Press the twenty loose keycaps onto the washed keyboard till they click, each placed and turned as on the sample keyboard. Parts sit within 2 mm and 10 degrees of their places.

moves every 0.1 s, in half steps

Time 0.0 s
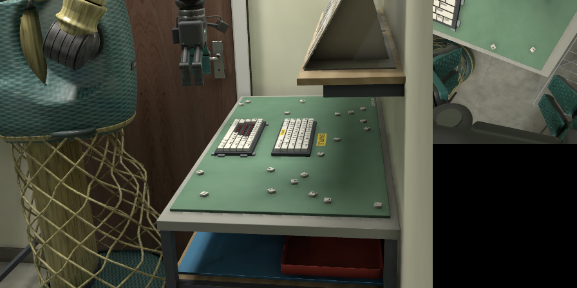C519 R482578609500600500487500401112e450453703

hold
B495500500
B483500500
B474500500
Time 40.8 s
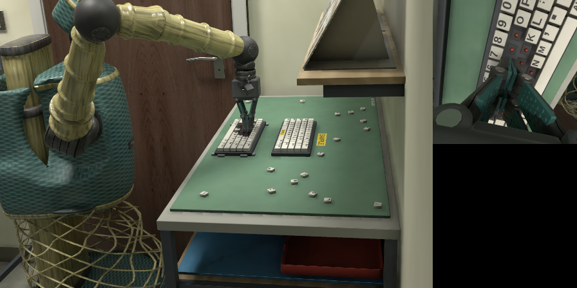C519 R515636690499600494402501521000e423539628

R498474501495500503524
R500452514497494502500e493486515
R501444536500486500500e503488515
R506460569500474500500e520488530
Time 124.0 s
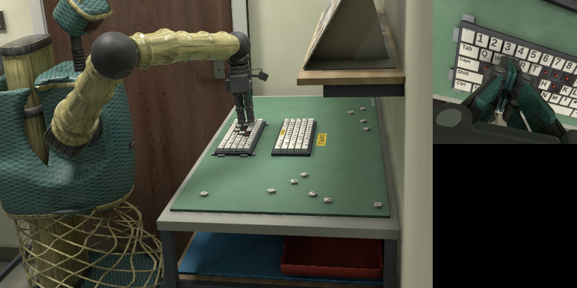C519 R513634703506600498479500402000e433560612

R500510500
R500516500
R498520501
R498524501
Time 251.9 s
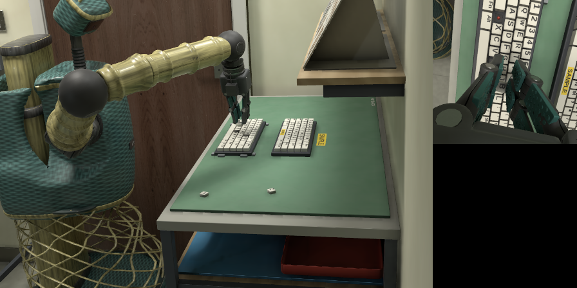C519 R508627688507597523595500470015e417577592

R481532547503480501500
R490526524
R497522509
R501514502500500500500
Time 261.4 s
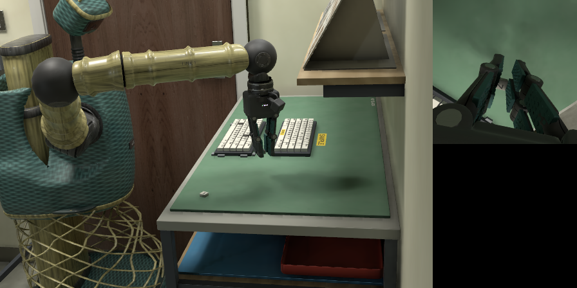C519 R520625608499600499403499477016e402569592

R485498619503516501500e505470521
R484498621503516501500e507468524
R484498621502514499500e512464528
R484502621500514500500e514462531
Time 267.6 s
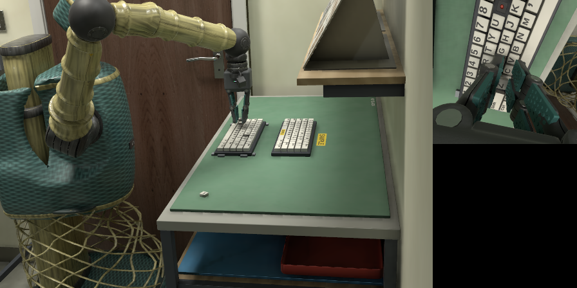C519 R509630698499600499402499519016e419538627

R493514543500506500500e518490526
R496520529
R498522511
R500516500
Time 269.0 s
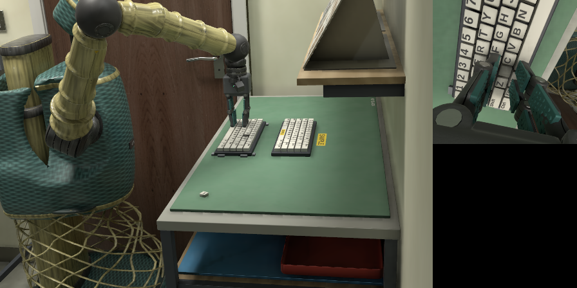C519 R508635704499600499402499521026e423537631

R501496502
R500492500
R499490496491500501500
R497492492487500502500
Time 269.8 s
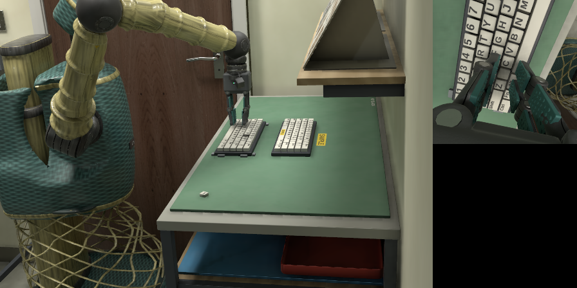C519 R508634703497600492402499521026e423534635

R501500502500500500474
hold
R500500500
hold
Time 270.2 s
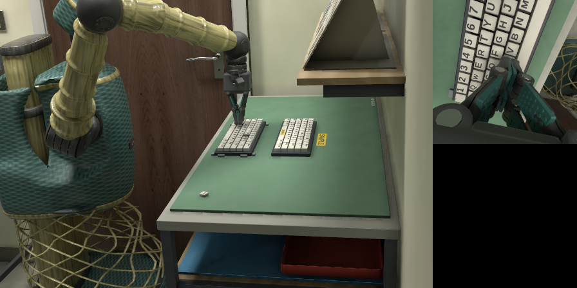C519 R508634703497600492402499521000e423534635

hold
R500506500e504506495
R498514501e507506495
R500520500e509506499
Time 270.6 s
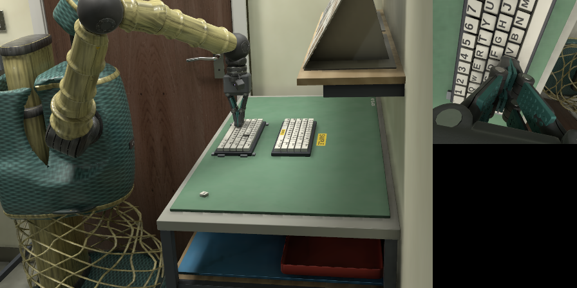C519 R508635703497600492402499521000e424535634

R501522502e510504500
R500528500e511506502
R500536500e514506503
hold
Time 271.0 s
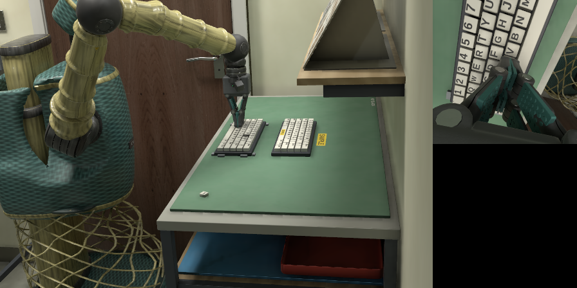C519 R508636703499600494402500521000e424535633

hold
hold
R500508500
R499484498495500503524e495492511
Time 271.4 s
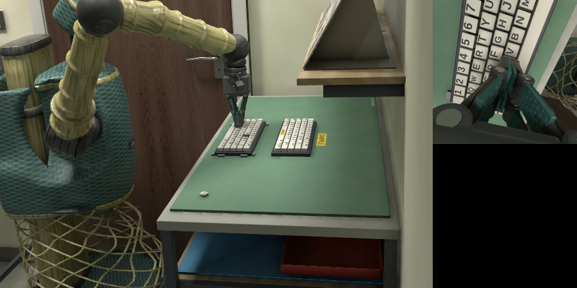C519 R508636703498600494402499521000e423535633

R497472485494502502500e485490503
R492470467491504501500e477490494
R486482434487506502500e467494484
R480492404485508503500e457498473
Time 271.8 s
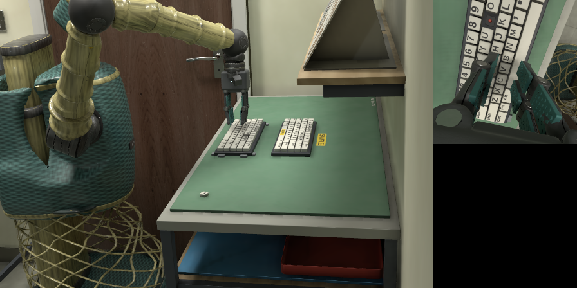C519 R506631692496599487403500525030e419534632

R475496386483510504500e453500467
R474496382482510505500e454504469
R477496382482510505500e455506470
R476496381482510505500e456506472
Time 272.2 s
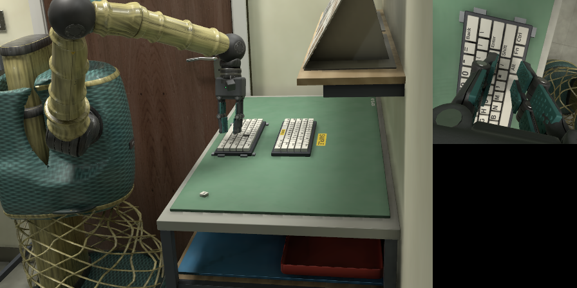C519 R500630667491597476405499532030e408535624

R475496379480510506500e459506475
R476498381480508506500e462506477
R479498381481508508500e465508478
R478496379481510508500e468506481
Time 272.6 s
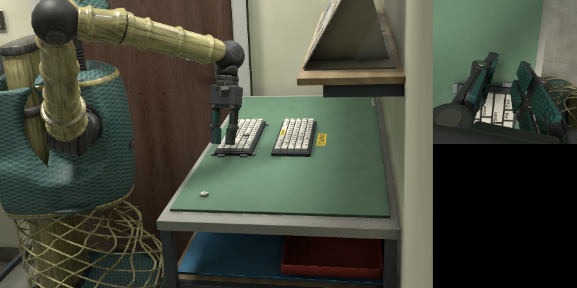C519 R494630641484592465408499538030e399537618

R476496381480510506500e469508483
R476496381480510506500e471506483
R476496381481510508500e478508486
R479496381483510507500e481508486
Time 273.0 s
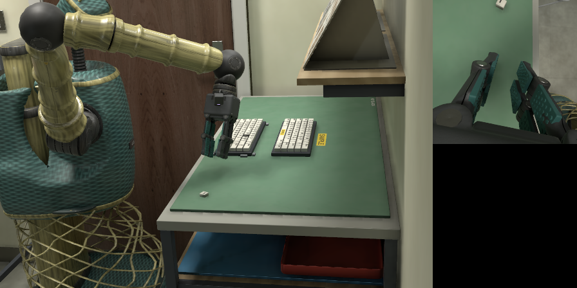C519 R489629615476586455411499545030e393540614

R479498381481510508500e485508489
R478498384482510510500e492506491
R480504393484508509500e497506492
R483508405486508507500e503506493
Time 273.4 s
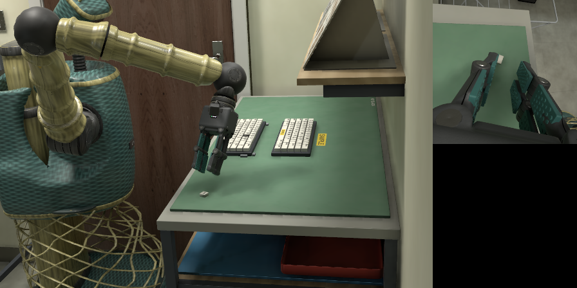C519 R484629594469580449414499551030e390542611

R488510433487506506500e507506495
R494508463
R497504485496500501500
hold
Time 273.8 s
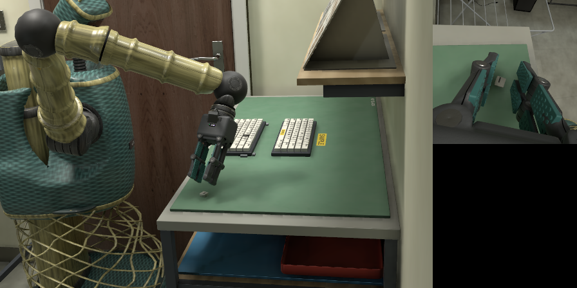C519 R482631584465576446415499553030e391543610

hold
hold
R497506495505504497500
R492516488512508492500
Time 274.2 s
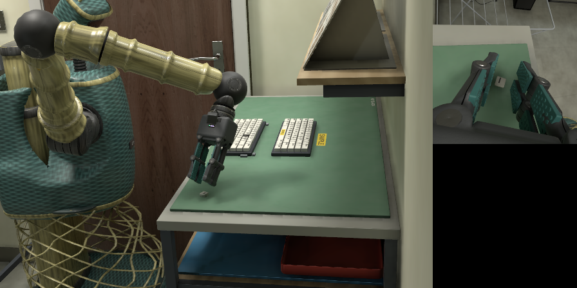C519 R482632583465577447416499554030e390543609

R490524485513510491500
R492524488512508492500e496484515
R495518496507504495500e507470532
R498504504502502499500e507484517
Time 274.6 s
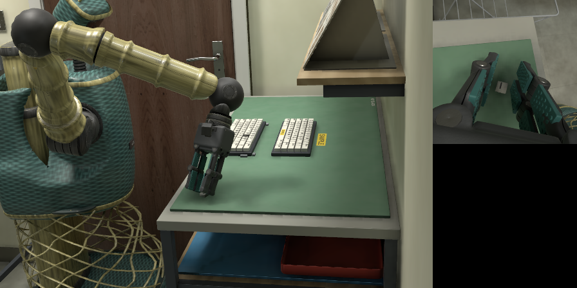C519 R480637581467583455419499559030e389542610

R499502506e501500502
hold
R501502497500500500481
R501496502
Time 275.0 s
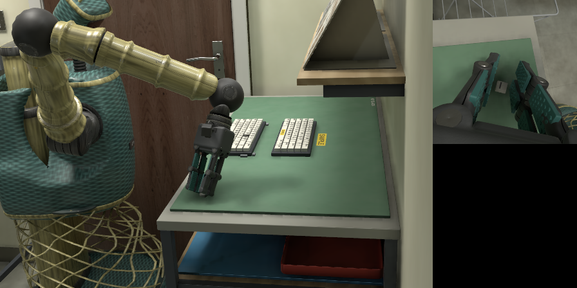C519 R480637581466583456419499559018e389542610

hold
hold
hold
R498500501500500500494
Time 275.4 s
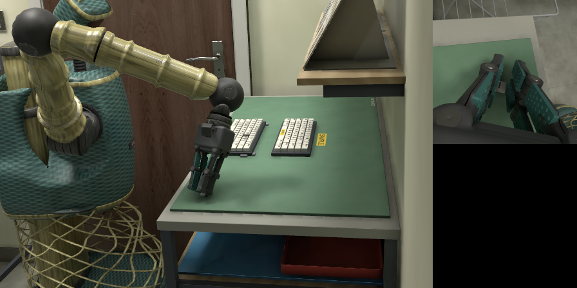C519 R480637581466583456419499559015e389542610

R498502501
hold
hold
Re496510488
Re490526471
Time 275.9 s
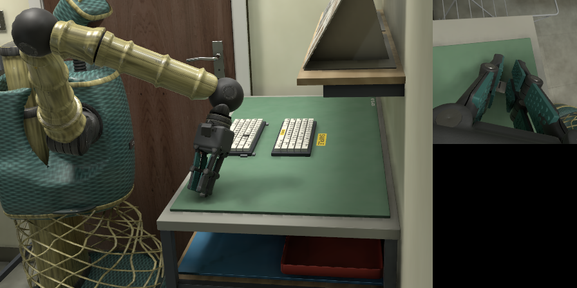C519 R480637581467583455419499559015e389543609

Re486538461
Re486542459
Re486544459
Re489546459
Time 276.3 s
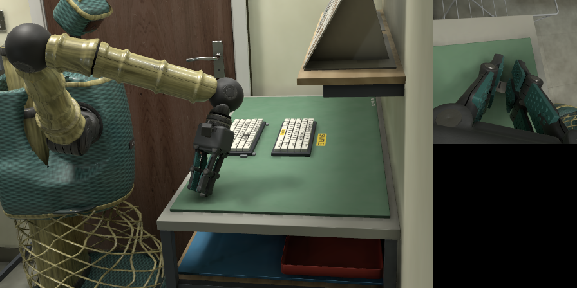C519 R480637581467583456419499559015e385551601

R500500500e488546462
R500496500e488544465
R498482501e487542467
R501466509500494500500e485544467
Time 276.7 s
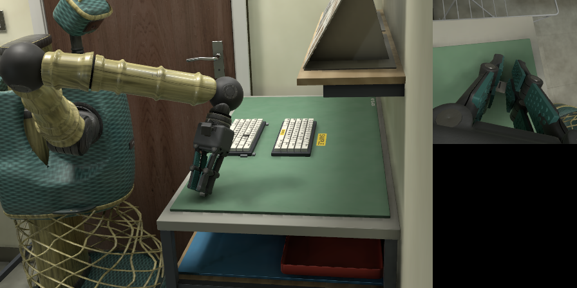C519 R480636581467583456419499559015e383561593

R510454532500478500500e486544469
R519446560500462500500e491530480
R530446586500448500500e499504498
R535454604499438498500e502484511
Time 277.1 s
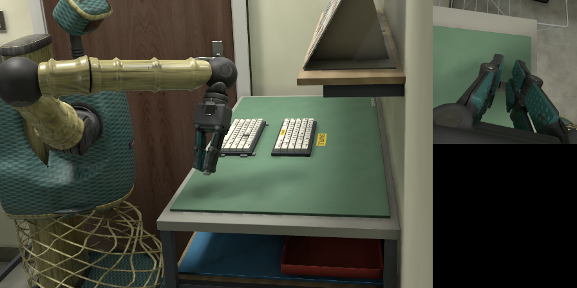C519 R484627589477584450409499541015e381567589

R538470612499434498500e508494504
R538484612500434500500e514498503
R540496611503434501500e516494506
R541498615503434501500e525512495
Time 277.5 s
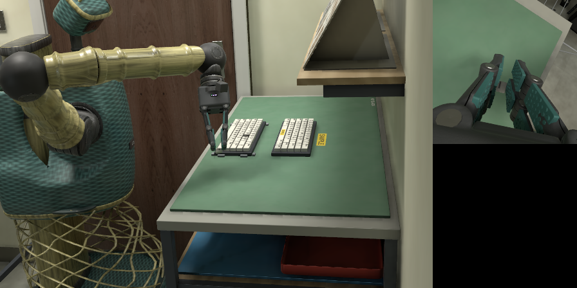C519 R492621613503583444400499494015e384564591

R539498616502434499500e540546477
R538502612502434499500e539540483
R538502612502434499500e532510500
R538498619502434499500e530490511
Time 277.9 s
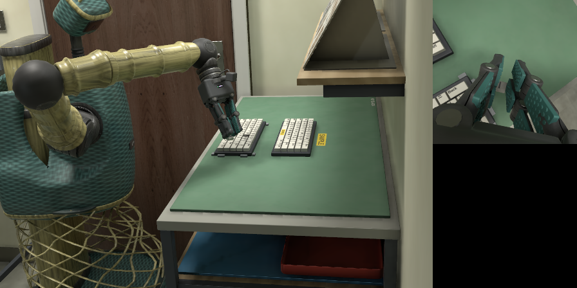C519 R502621640531583454418499443015e392569589

R540502621502434499500e531488513
R539512616502434499500e535494512
R536522612502434499500e537500508
R533528601502438499500e538506506
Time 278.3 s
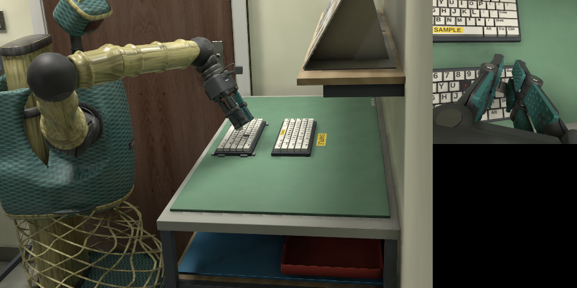C519 R510623665548584474454499411015e400567593

R524530578502452499500e530510501
R515532550503468501500
R508528526503482501500
R504522509
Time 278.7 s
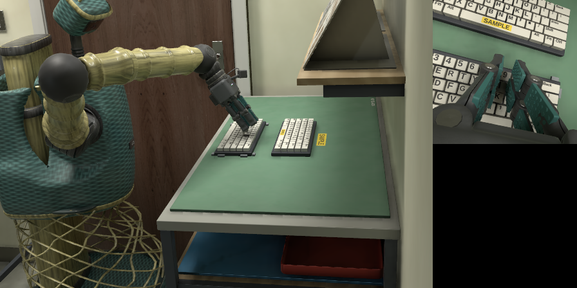C519 R514629676553584487477499403015e405568593

R501514502
R500508500
hold
hold
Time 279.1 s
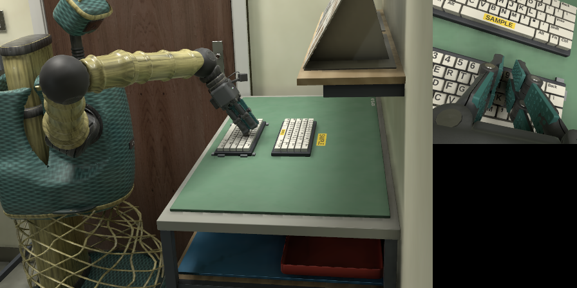C519 R514632677553584488479500402015e406569593

hold
R500506500500498500500
R501510502
R501508502
hold
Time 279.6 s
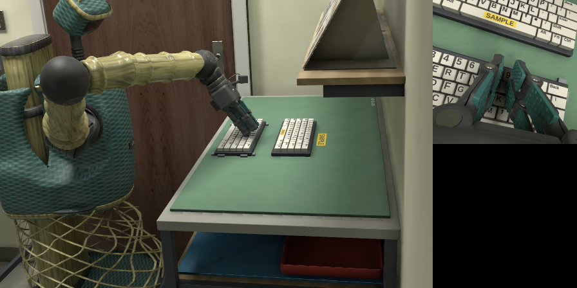C519 R515633677553584489480500402015e406569593

R498500501
hold
R500500500500500500510
hold
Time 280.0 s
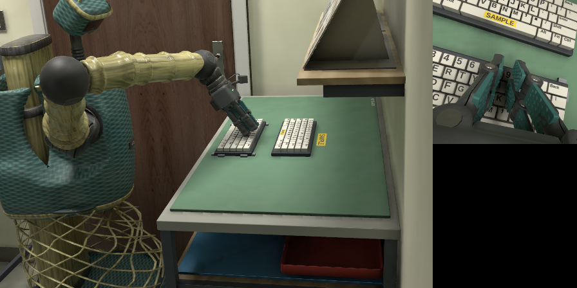C519 R514633677553584489480500402015e406569593

R500500500500500500505
hold
hold
R501496502499500503500
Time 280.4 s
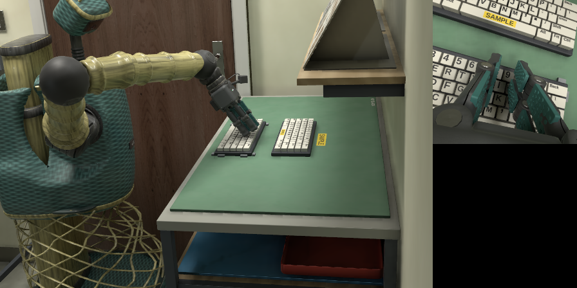C519 R514633677553584489480500402022e406569592

R504490502500500510500
R507492500504500527500
R512498499508500543500e542488522
R512506499510500554500e558492528
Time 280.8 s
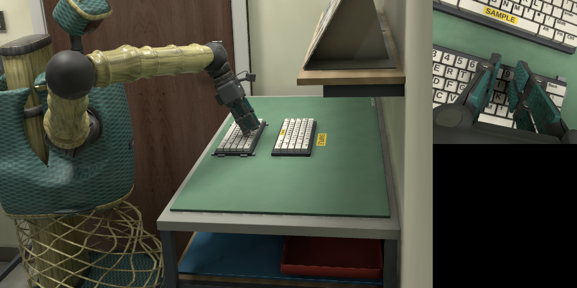C519 R516632677537593491480499402022e411567596

R512512499510500554504e562494530
R507508500508500540500
R503506501504500524500
R500502500502500511500
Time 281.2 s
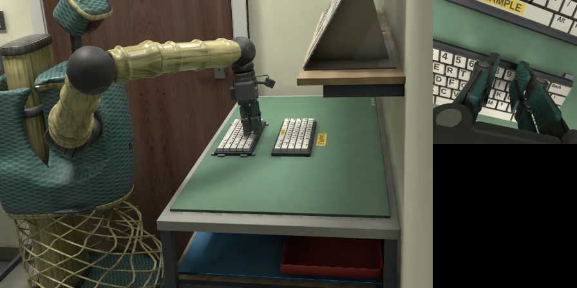C519 R517634676508600498480499402026e421566601

hold
hold
hold
hold
hold
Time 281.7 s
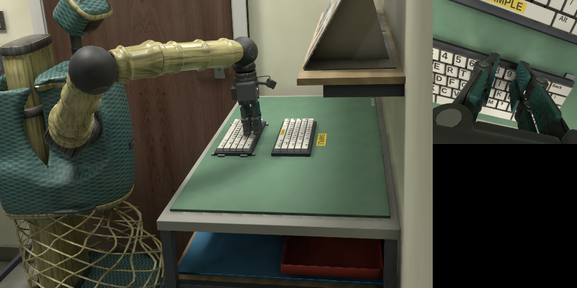C519 R517634676506600498480500402026e421566601

R500500500498500501474
hold
hold
hold
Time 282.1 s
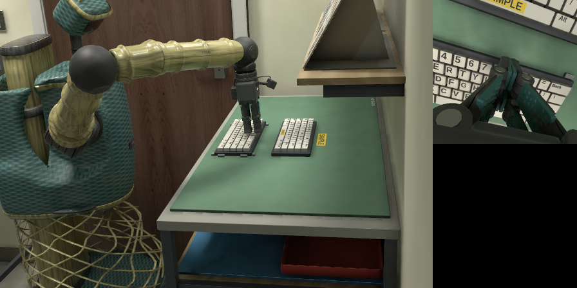C519 R517634676506600498480499402000e422566601

hold
hold
R499504503
R499510503
R500516500
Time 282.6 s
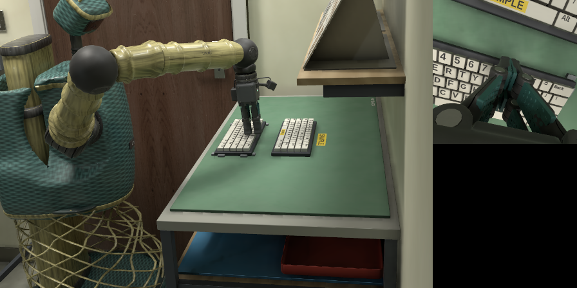C519 R517635677506600498480499402000e422566601

R500520500
R500524500
R500534500
R500536500
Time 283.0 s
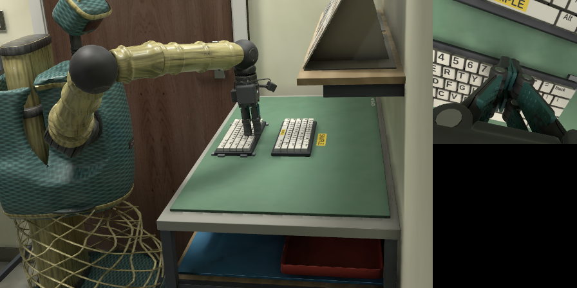C519 R517636676506600498480499402000e422566601

hold
hold
R500502500e495508493
R498472501501500497540e491498497
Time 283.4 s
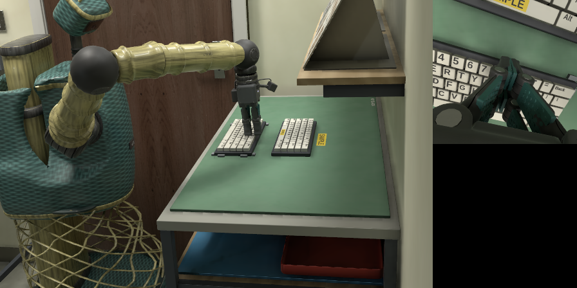C519 R517635676505600498480499402000e422566601

R488446511501500497540e485484503
R474436525500500500540e484474509
R450446544501500504540e485470513
R432454559502500506540e481468515
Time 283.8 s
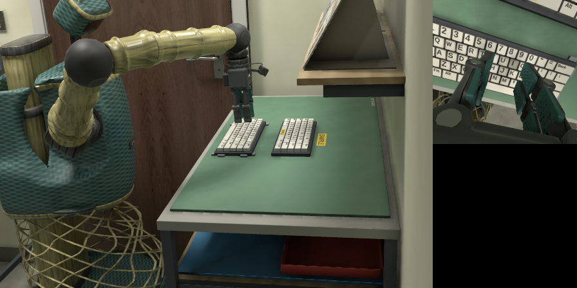C519 R512625682504600498480499402040e419562603

R427468563500502507540e484470516
R432482559500502507540e490478514
R452494543502500506532
R471498522
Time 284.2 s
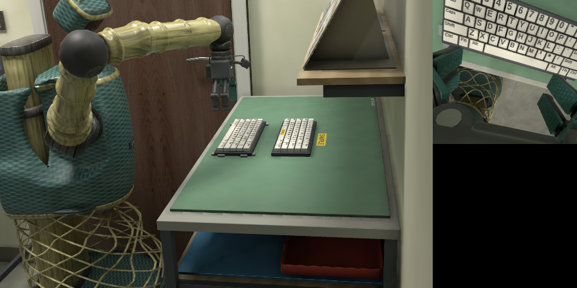C519 R498620693500600499479499402110e416557606

R488500511
hold
hold
hold
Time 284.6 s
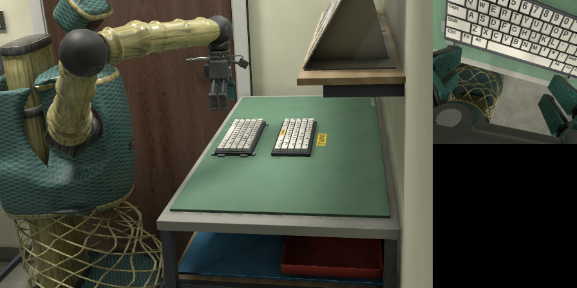C519 R496620695500600499479499402112e416556606

hold
hold
hold
hold
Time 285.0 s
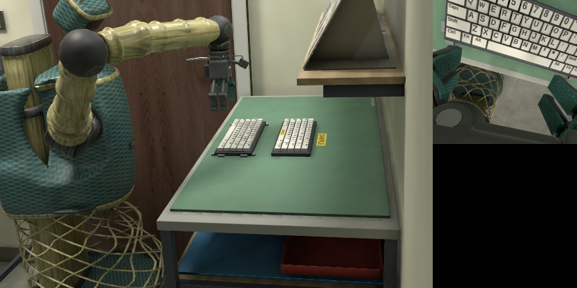C519 R496620695500600499479499402112e416556606

hold
hold
hold
hold
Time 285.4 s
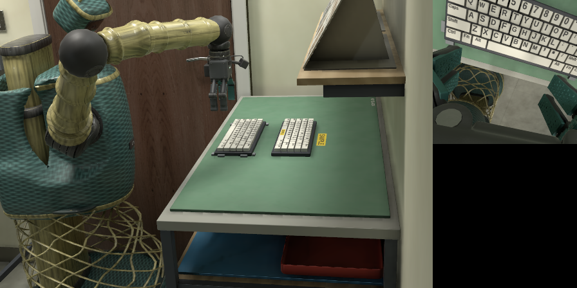C519 R496620695500600499479499402112e416556606

done
